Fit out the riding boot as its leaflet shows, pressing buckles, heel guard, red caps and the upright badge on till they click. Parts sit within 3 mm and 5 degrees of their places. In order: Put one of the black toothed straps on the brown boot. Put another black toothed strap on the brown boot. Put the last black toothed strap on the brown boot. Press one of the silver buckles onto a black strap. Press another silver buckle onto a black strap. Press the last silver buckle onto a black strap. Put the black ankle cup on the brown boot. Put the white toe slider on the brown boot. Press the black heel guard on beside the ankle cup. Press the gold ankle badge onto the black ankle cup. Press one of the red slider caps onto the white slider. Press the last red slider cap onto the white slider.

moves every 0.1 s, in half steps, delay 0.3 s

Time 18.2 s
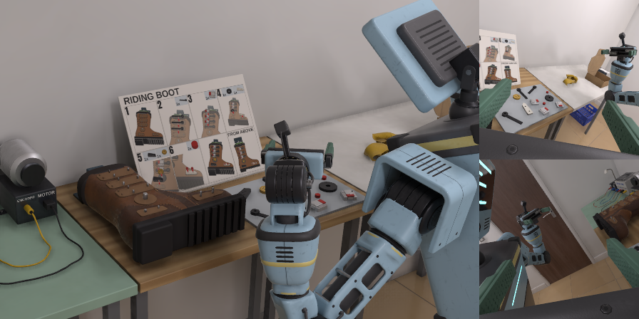C525 R624649707422507438443534575110e684720737 L540654609520507598598492481110e543726543

hold
R500494500e512492501 L500494500
R502480498e534472502 L502480498e504482494
R504466498502500502500e548452501 L504464498502500502500e506466492
R504452498e548438501 L504452498e504454492
R502442498e542428504 L502444498e499444490
R502446498500500500500e534436496 L502448498500500500500e504448492
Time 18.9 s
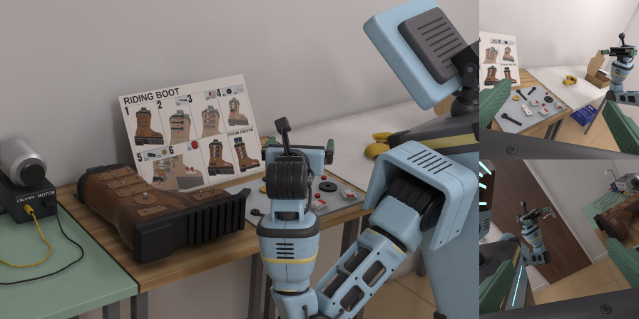C525 R624644707422507438443533575110e690714738 L540650608520506598598493480110e543722542

R502454498e528444491 L502454498e508454496
R502460498502500502500e525450487 L500458498500500502500e512458497
R502460500e525448485 L500458500e514456497
R500460500e527446483 L500460500e516456495
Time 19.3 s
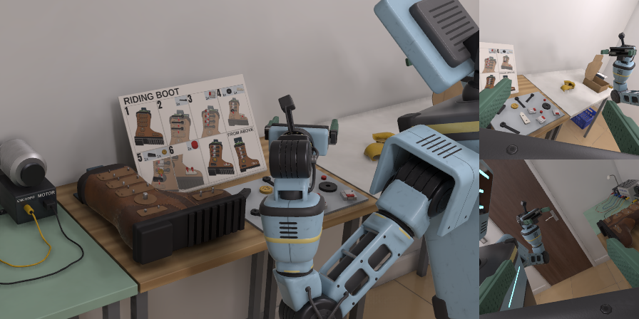C525 R625634706422507438443533575110e696703738 L541639608520506598598493480110e543713541

R498460500e531442484 L500460500e516454491
R496470504498500498500e533446480 L498468502500500498500e519460489
R494486506498502496500e533458476 L494484506498500496500e525470489
R492502508498502496500e527476485 L494500508e517484489
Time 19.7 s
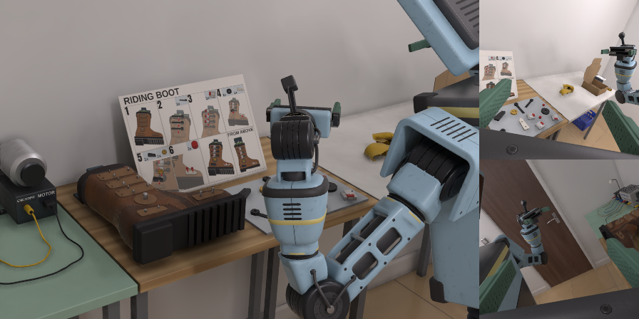C525 R625623706422506437442531575110e703688734 L541629608520506598598494480110e546700539

Re516492495 L496506504e506496492
R498506502498500498500 L496504502498498498500e498500496
hold
hold
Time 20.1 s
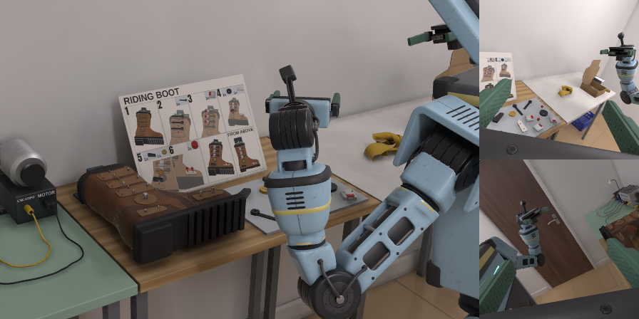C525 R623623708422507438443535575110e709683731 L540628609521507598598492480110e550697537

B500500499
R500498500 B503502492
B509505480
L498500500 B516509465
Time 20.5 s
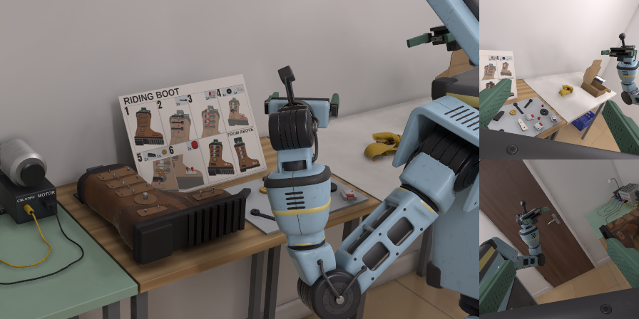C525 R624622707422507438443534575110e709682731 L540627609520507598598492481110e550696537

B522513452
B526515441
B530517433
B532517428
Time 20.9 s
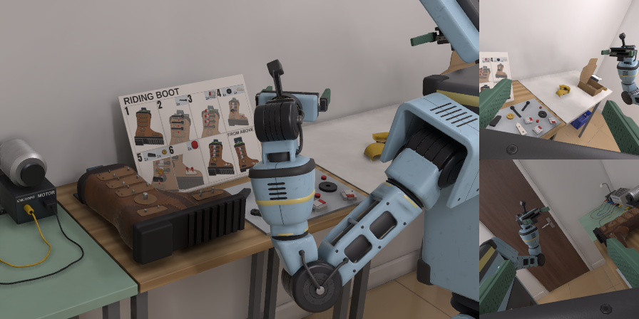C525 R627622711416507446451534580110e713682727 L533627621529507595596492472110e536696549

B533517427
B532517428
B529516434
B525514442
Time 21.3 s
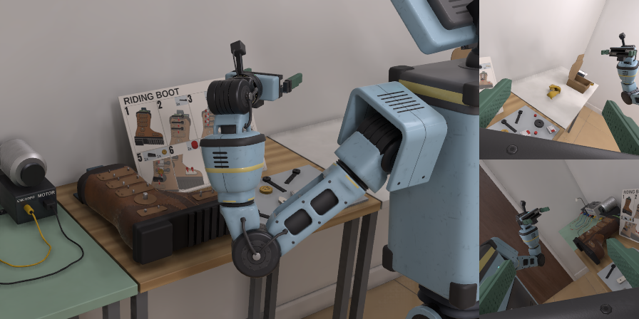C525 R633622719407507465469534589110e721682716 L523627651549507587587492452110e511696579

B520512453
B515509466
B509505480
hold
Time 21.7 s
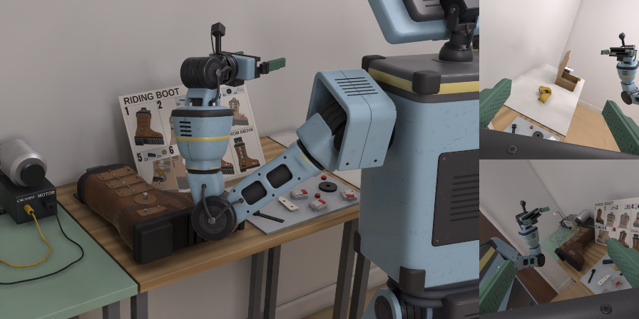C525 R639622724402507480484534592110e725682707 L519628675562507578578492438110e497696603

hold
hold
hold
hold
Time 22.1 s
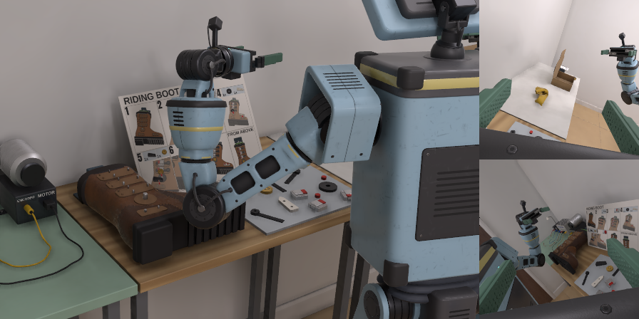C525 R641622726401507485488534593110e727682703 L519628683566507575575492434110e492696615

hold
hold
hold
R500500500 L500500500
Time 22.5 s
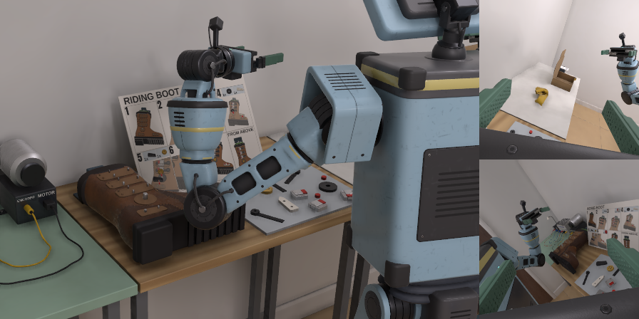C525 R641622726401507485488534593110e727682703 L519627682566507575575492435110e492696615

L500500502
L500502506498500498500
L503502510498502498500
L505502514498504496500e501500514
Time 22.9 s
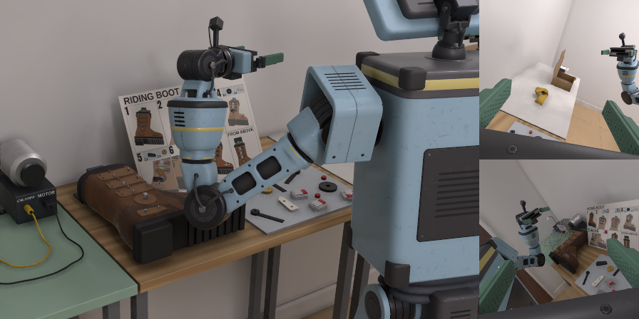C525 R641622726401507485488534593110e727682704 L519627682566507575575492435110e492696615

L505504520496504496500e501502518
L505506524494504496500e501500520
L509506528494504494500e501500520
L512508533494506492500e501500522
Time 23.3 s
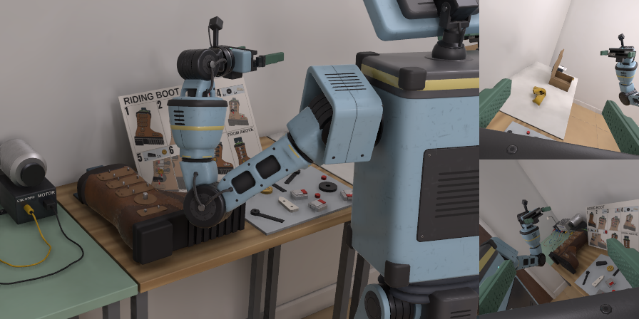C525 R641622726401507485488534593110e727682704 L520628685568507573574488433110e492696617

L514512537492506492500e499498526
L518510541490506495500e500496530
L520512545488508495500e500494532
L525514549488508495500e502494534
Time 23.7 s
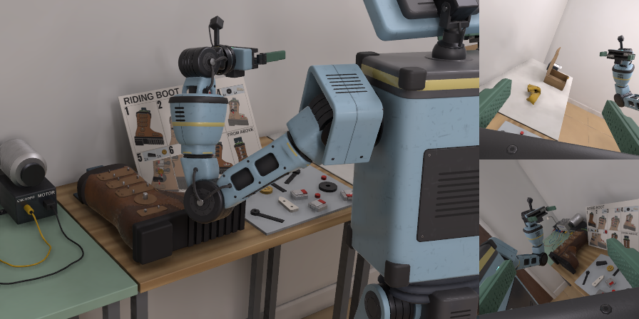C525 R641622726401507485488534593110e727682704 L522630692571508570570481431110e492696622

L529520553486508495500e504496536
L535522552486508497500e502494538
L539524554484508497500e502492538
L545528556484508499500
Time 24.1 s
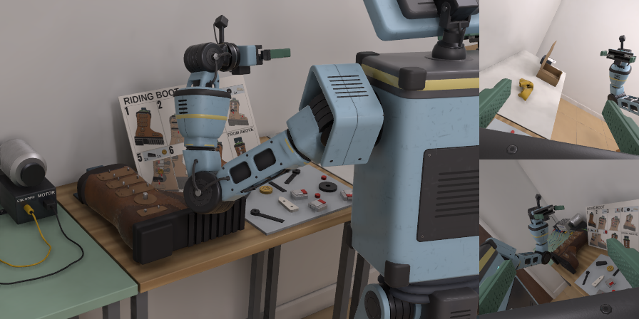C525 R641622726401507485488534593110e727682703 L527634703575511565565471429110e492694630

L549528557482508501500
L551534557480508503500
L555538555480508503500
L559542553480508505500e506482542
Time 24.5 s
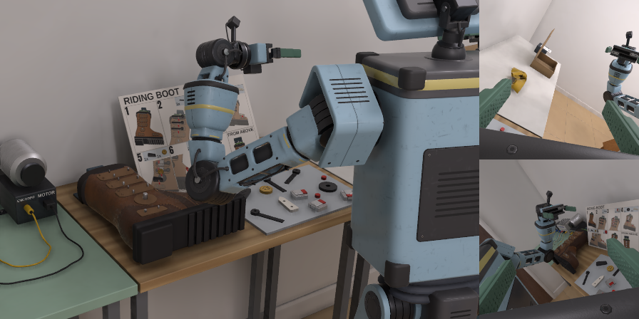C525 R641622726401507485488534593110e727682704 L535639714579517559560463429110e493693636

L561546551480506509500e502476540
L561550547481506513500e504474540
L560556545481504513500e506476540
L558558541481504515500e506474540
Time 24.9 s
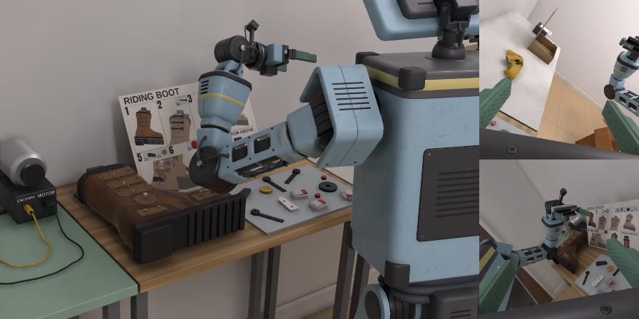C525 R641622726401507485488534593110e727682704 L547647726582528550557454432110e494690646

L554566537481504519500e506472540
L550566533481502521500e506470538
L544570530483500523500e506468536
L538572528483500523500e506468534
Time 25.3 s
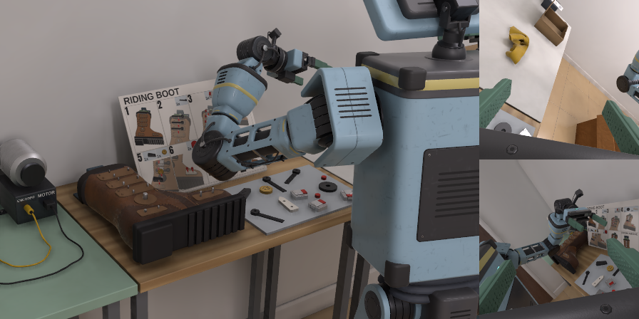C525 R641622726401507485488534593110e727682704 L560660735580543542560450437110e495684655

L529572524485498525500e508468532
L521572521487498527500e508468530
L513572519489498527500e505468528
L505572518489496527500e505468526
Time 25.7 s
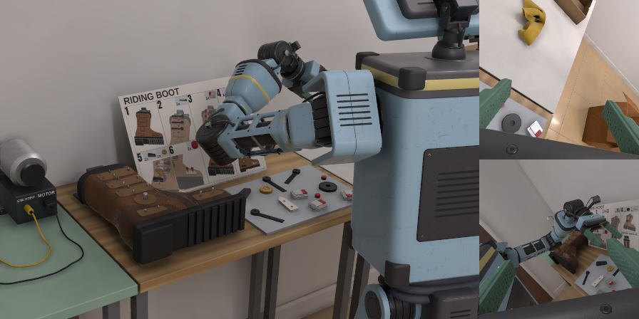C525 R641622726401507485488534593110e727682704 L569675742572561534567453443110e497677663

L497568514491496528500e505468524
L489562513493496528500e507468520
L481560513493494526500e507470518
L477554513495494526500e505470518
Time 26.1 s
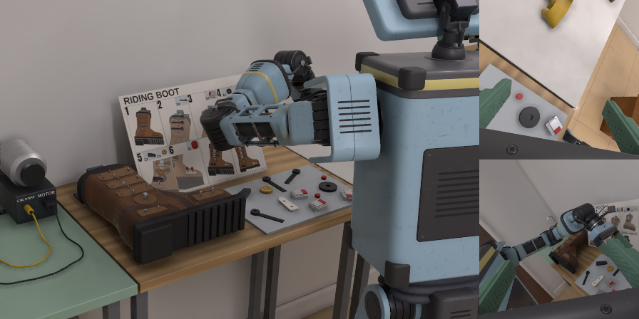C525 R641622726401507485488534593110e727682704 L572691746557576530577462448110e499671669

L473552511495496524500e505472516
L469544512497496524500e505474514
L466534510497494522500e505474512
L466536508497494520500e505478510
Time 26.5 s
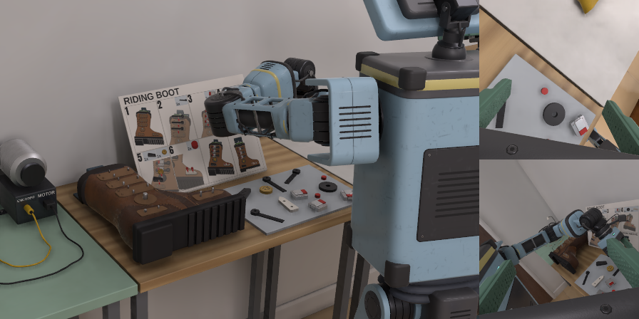C525 R641622726401507485488534593110e727682704 L567706749538588527585478453110e500663674

L468528508499496518500e502480508
L470522508501498516500e502482508
L472520505499498514500e502486506
L476514505499496512500e502486506
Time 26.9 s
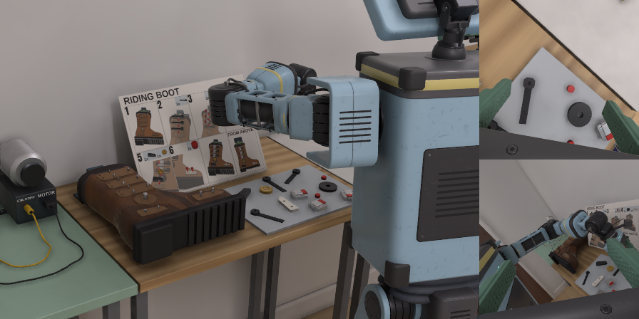C525 R641622726401507485488534593110e727682704 L561712751525593526589489456110e501659676

L480510503501498510500e502488504
L486508503500498508500e500494502
L490504503e502496502
hold
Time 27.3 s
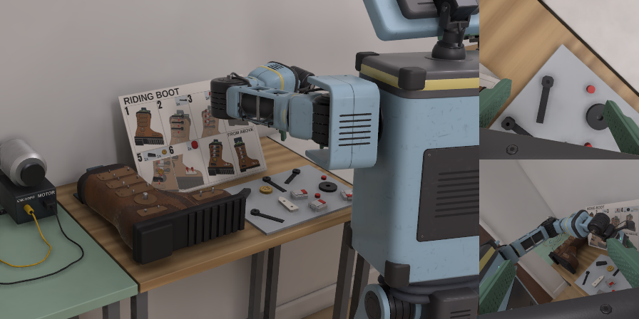C525 R641622726401507485488534593110e727682704 L555716752514595526591498458110e501655677

hold
hold
hold
L500516502500500502460
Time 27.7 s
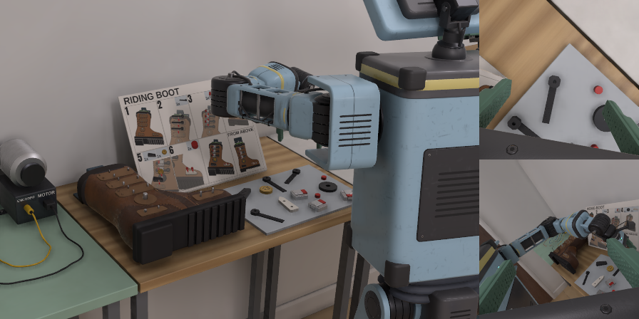C525 R641622726401507485488534593110e727682704 L553717753512596527591500459110e502654677

L498534504498500502460
L498554504494500502460
L496564506494498502460
L498558504496498502461
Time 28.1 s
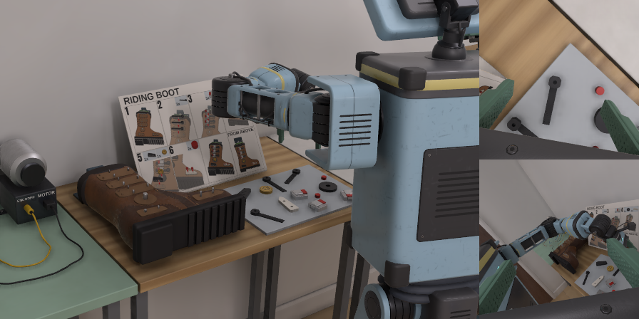C525 R641622726401507485488534593110e727682703 L554719753512596526591500459097e502655678

L498542502498500502500
L498522502
L500508500
hold
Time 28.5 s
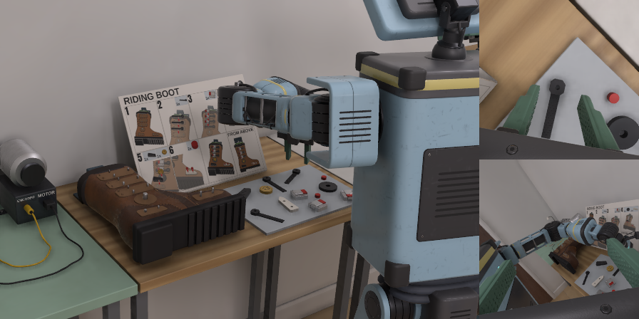C525 R641622726401507485488534593110e727682704 L553732754510597523591500459037e506662680

hold
L500512502498500500500
L500524504
L502530504
L502526506
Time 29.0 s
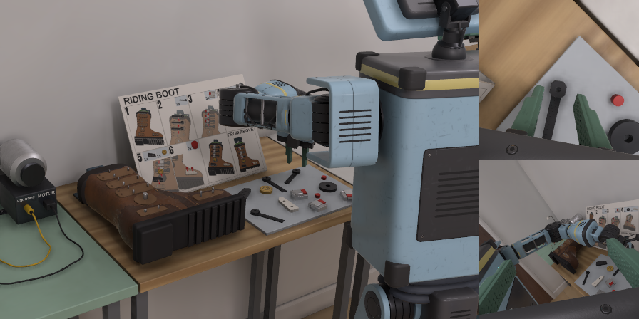C525 R641622726401507485488534593110e727682703 L553733754510597523591500459037e507662680

L504522506
L502518506
L500512502
hold
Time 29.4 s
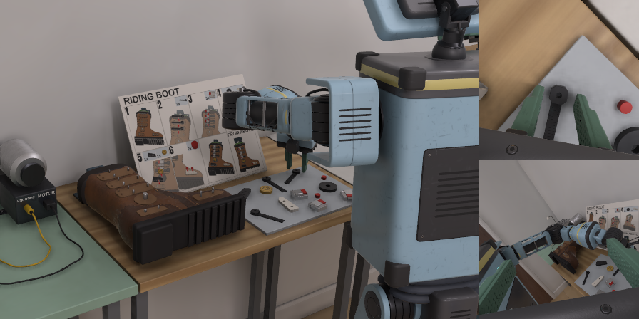C525 R641622726401507485488534593110e727682703 L553739755510597522591500459037e509665681

hold
L500500500
L498498498
L498496498
hold
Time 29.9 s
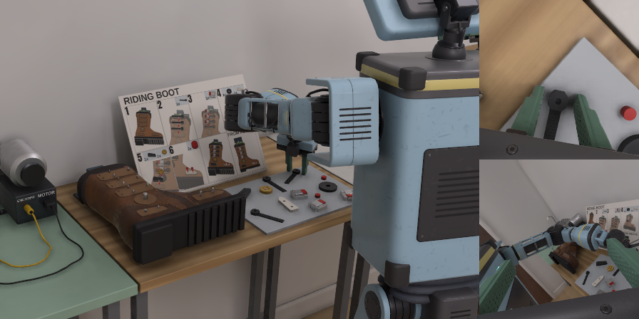C525 R641622726401507485488534593110e727682703 L553741755510597522591500459037e510666681

hold
L500500500500500500475
hold
hold
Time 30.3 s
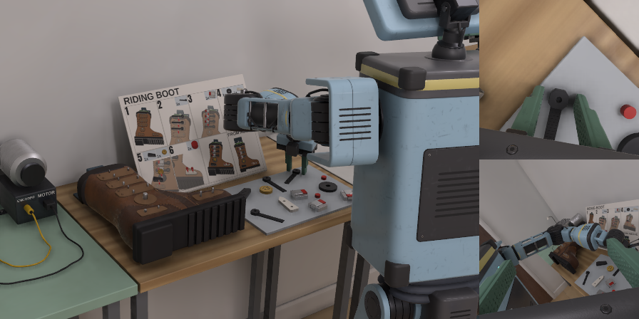C525 R641622726401507485488534593110e727682703 L553741755510597522591500459037e510666681

hold
hold
hold
L500484500
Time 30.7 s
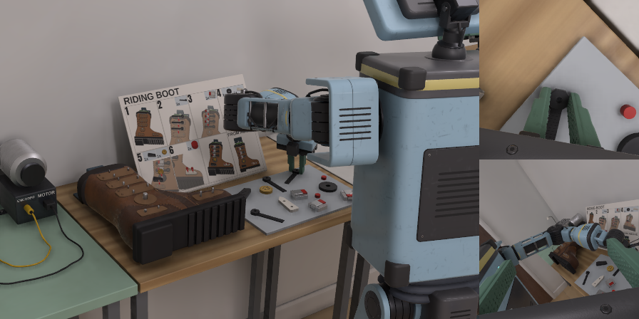C525 R641622726401507485488534593110e727682704 L553741755510597522591500459021e510666681

L496468498
L475456489
L453456474500502500500
L426458460500506500500
L407460453498510498500
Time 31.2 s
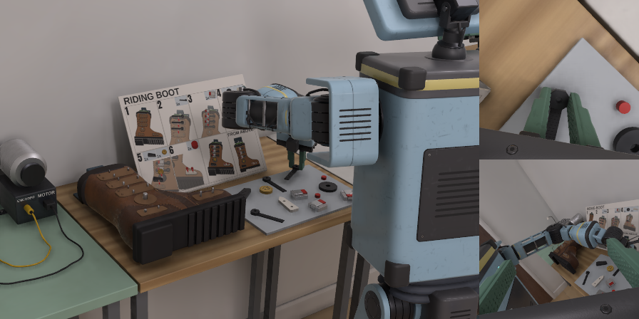C525 R641622726401507485488534593110e727682703 L551735754509597522591500459021e507663680

L399464449498514498500
L399466449498514500500e438470429
L399468447498514500500e444470429
L399468449498514500500
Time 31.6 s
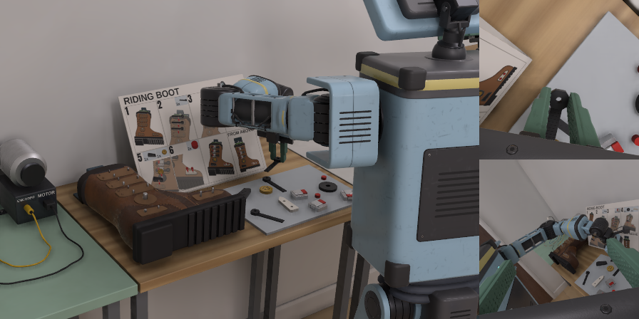C525 R641622726401507485488534593110e727682703 L535727746511597522589500454021e496659671

L399472447498514500500
L399468449500514500500
L397470447500514498500
L397470447498514498500
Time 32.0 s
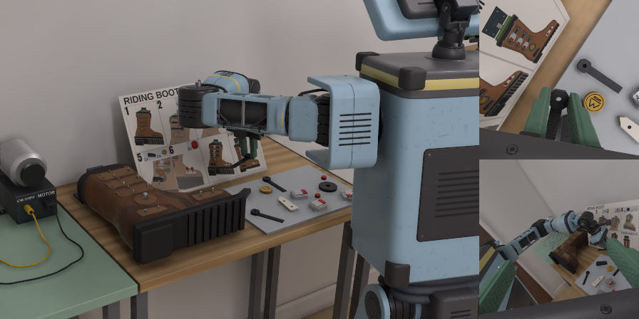C525 R641622726401507485488534593110e727682704 L514720734513597520583500445021e483653655

L399472447498516500500
L397472449500516500500
L397474447500514500500
L397474447500514500500
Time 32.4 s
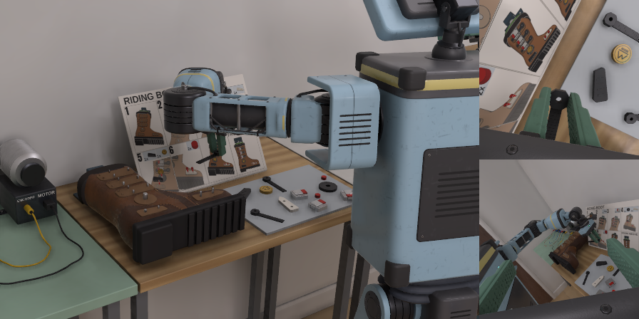C525 R641622726401507485488534593110e727682704 L491713723516597518577500436021e476650639

L397476447498514500500
L397480449498514500500
L395486447500514500500e497488486
L399492449500514500500
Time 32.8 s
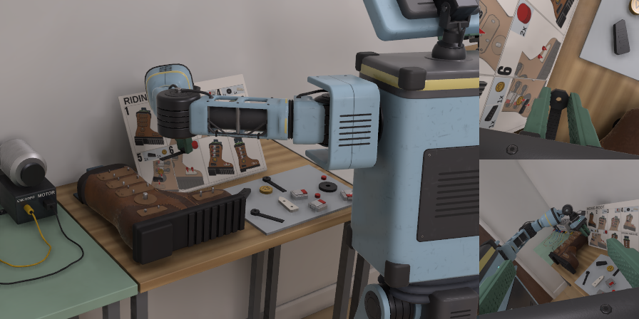C525 R641622726401507485488534593110e727682704 L466706710518597516569500427021e474647627

L407500453500514500500
L424514460500512500500
L447522475
L469524486
